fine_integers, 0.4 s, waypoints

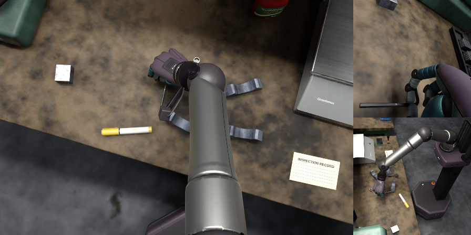R 669 303 34, 0 -6 -100, 41 91 -5, 0, tips 16 37 106, 24 50 107, 6 45 63, -10 43 56, -22 42 51. Camera 472 223 864, 12 3 -99, 28 -96 1
66877,30288,3418,6627,30533,-875,0,1621,3734,10590,2420,4970,10714,645,4532,6325,-1029,4255,5614,-2195,4172,5100

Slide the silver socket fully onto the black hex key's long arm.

70545,27059,6589,7482,27019,-2538,28,1933,4730,10043,2071,4344,10241,646,4539,6264,-1046,4269,5598,-2157,4171,5077
